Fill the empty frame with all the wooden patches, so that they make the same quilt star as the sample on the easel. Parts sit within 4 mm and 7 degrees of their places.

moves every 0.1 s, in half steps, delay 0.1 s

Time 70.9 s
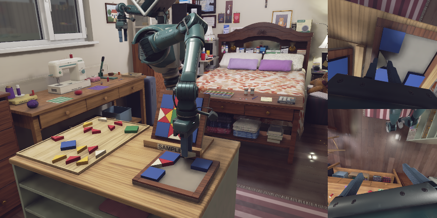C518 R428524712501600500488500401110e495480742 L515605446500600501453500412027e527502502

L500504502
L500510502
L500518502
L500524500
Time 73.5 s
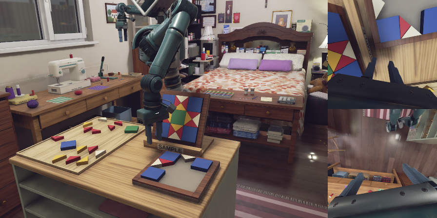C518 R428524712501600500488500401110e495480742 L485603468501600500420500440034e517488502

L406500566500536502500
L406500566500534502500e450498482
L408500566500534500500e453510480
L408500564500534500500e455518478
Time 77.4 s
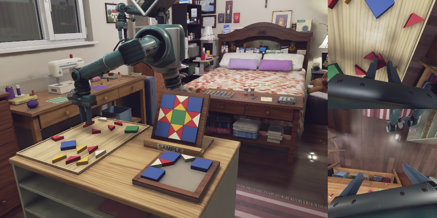C518 R428524712501600500488500401110e495480742 L410601521500600500414500551027e470522486

L588492435
L588496433500498500500
L590500432
L588500433500498498500
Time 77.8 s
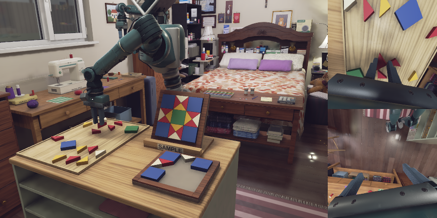C518 R428524712501600500488500401110e495480742 L428600507500600500413500550027e485503488

L590500432
L590500432500498500500
L590500432e554466527
L588500433e555478525
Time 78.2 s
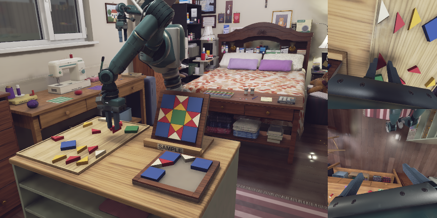C518 R428524712501600500488500401110e495480742 L444600495500600500413500549027e496490494

L588500433e551486523
L588500433500498498500e549492520
L588500433
L588500433
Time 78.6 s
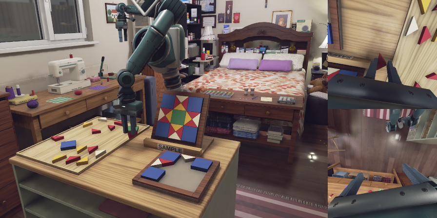C518 R428524712501600500488500401110e495480742 L462600481500600500412500548027e507487498

L590500434500500500500
L588500433500498500500e552520517
L590500434e550528514
L588500433e545532511
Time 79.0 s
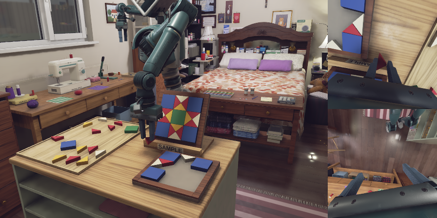C518 R428524712501600500488500401110e495480742 L483600465500600501412499547027e518489502

L590500432
L588500433500498500500
L586502435
L581504438
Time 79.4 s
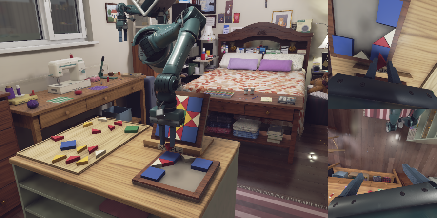C518 R428524712501600500488500401110e495480742 L499600453500600501411499547027e526497504

L569510449
L553516460498498498500
L533520475
L517520485
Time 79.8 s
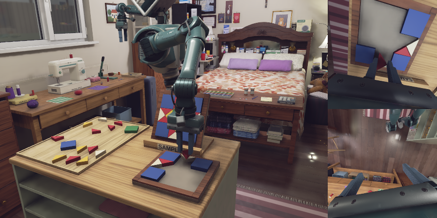C518 R428524712501600500488500401110e495480742 L515602441500600501411500545027e528505503

L507514493
hold
hold
hold
L500502500
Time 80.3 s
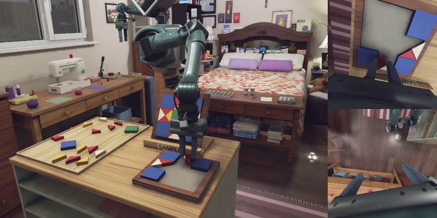C518 R428524712501600500488500401110e495480742 L516605440501600500411500545027e528508501

L502508502
L500516502
L500520500
L502516500
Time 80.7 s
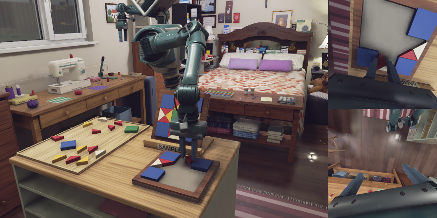C518 R428524712501600500488500401110e495480742 L516607440500600500411500545027e528509501

L504508501
hold
L502502500
hold
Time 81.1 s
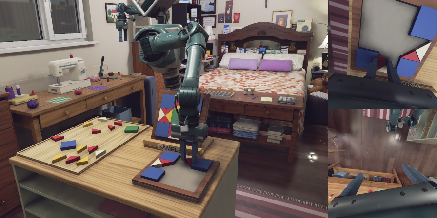C518 R428524712501600500488500401110e495480742 L517608440500600500411500545027e528511501

L500500500500500500510
L500500500500500500507
hold
hold
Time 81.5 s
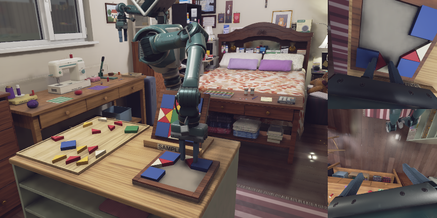C518 R428524712501600500488500401110e495480742 L517609440501600500411500545034e528511501

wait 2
L491484505500504500500e509494508
L480468509500506500503e507478509
L456468519500512500500
L430478531500518502500
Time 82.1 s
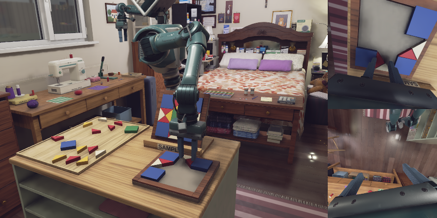C518 R428524711501600500488500401110e495480742 L515606441501600500412500547035e529509502

L408490540500522502500
L402496543500520500500
L395500546502522500500
L395500548502522500500e464482484
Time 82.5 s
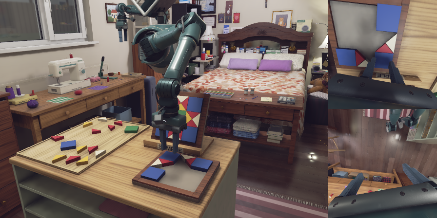C518 R428524712501600500488500401110e495480742 L498603448500600500419500559037e524501501

L395500548500522500500e464486484
L393500547500522500500e457488481
L393500545500520500500e453494478
L393500545500520500500
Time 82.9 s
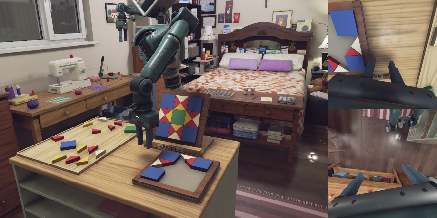C518 R428524712501600500488500401110e495480742 L476603458500600500430500571037e516497498

L395500548500522500500
L397500548500522500500
L395500546500522502500e451522478
L393500545502522502500e449530477
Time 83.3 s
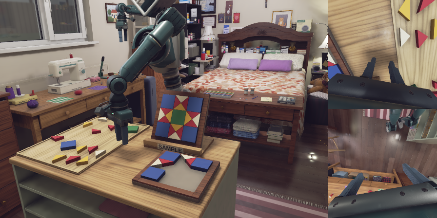C518 R428524712501600500488500401110e495480742 L454603468501600500441501581037e505498493

L393500545502522500500e445536477
L395500546500520500500e441542478
L393500547500520500500
L395500548500522500500
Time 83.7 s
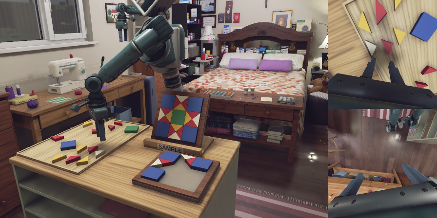C518 R428524712501600500488500401110e495480742 L432603478500600500455500589037e493505488

L395500548500522500500
L395500546500522502500
L393500545500522502500
L395500546500522500500
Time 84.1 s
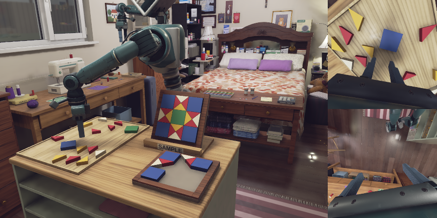C518 R428524712501600500488500401110e495480742 L410603488500600500469500595037e479516486

L397502546500520500500
L404506543500520500500
L419512535500522502500
L437520528500522502500
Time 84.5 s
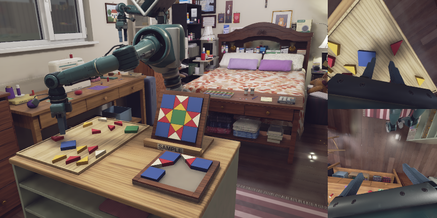C518 R428524712501600500488500401110e495480742 L389603497501600501484499599037e461529489

L461524518500516502500
L480522509500512500500
L494514501
hold
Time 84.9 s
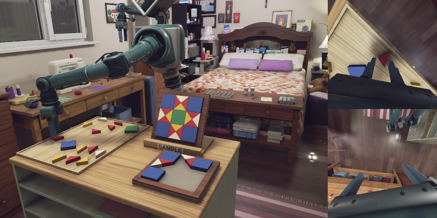C518 R428524712501600500488500401110e495480742 L380607502500600501496499600037e452535493

hold
hold
L502512500
L500522498
L500520500
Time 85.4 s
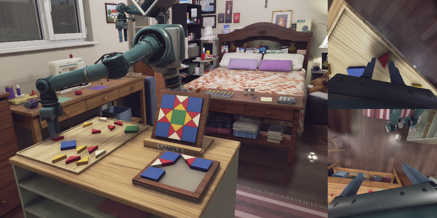C518 R428524712501600500488500401110e495480742 L380609502500600501497499600037e452536493

L498510500500502502485
hold
L500502500500500500500
hold
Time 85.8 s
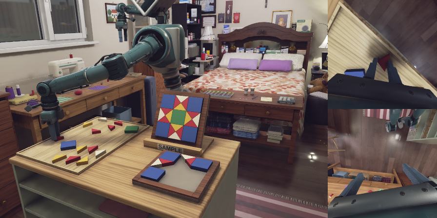C518 R428524712501600500488500401110e495480742 L379612501500600500498500600027e452536493

hold
L500482500500500500494
L504462499500498500500
L524448490500490500500
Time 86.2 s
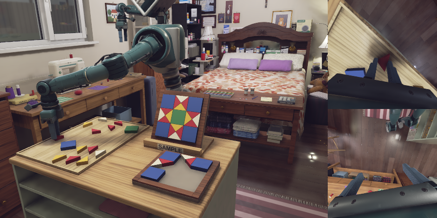C518 R428524712501600500488500401110e495480742 L380609501500600500498500600027e452536493

L548448480500484500500
L575462466500480500500
L594478459500478500500
L603492456500478498500
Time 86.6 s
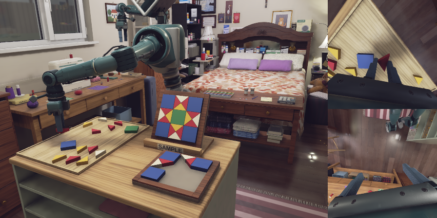C518 R428524712501600500488500401110e495480742 L391600496499600500486500599027e462529488

L603496456500478498500
L603500456500478498500e584442496
L605500454500478500500
L605500454502478500500
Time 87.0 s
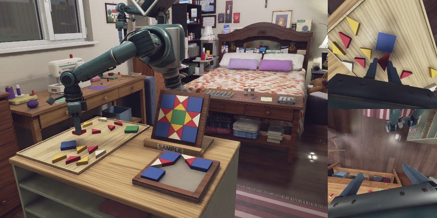C518 R428524712501600500488500401110e495480742 L413600487500600500470500595027e479515486

L605502454500478498500
L603500456500478500500
L602500458500478500500
L603500456500478500500e561468522
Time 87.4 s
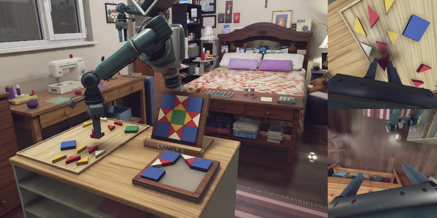C518 R428524712501600500488500401110e495480742 L434600477500600500455500589027e494504488

L601500456500478498500
L603500454500478498500
L605500454500478500500
L605500454500478500500
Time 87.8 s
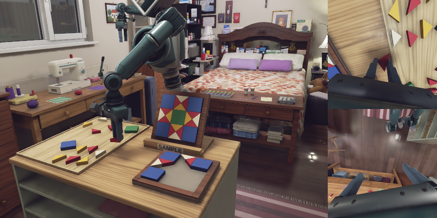C518 R428524712501600500488500401110e495480742 L456600468500600500442500581027e506498493

L603500456500478500500e551498525
L603500456500478500500e551504525
L603500456500478500500e547508522
L605498454500478498500e541510519
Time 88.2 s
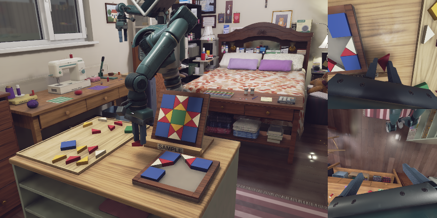C518 R428524712501600500488500401110e495481742 L477600459500600500429500571027e517496499

L603500454500478498500
L601502456500478500500
L594506461500478500500
L581512465498478500500
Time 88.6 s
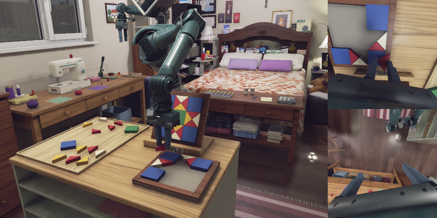C518 R428524712501600500488500401110e495480742 L496600450500600501420500560027e525499502

L561518472498480498500
L539520482500484498500
L520520491500488500500
L507512497500492500500
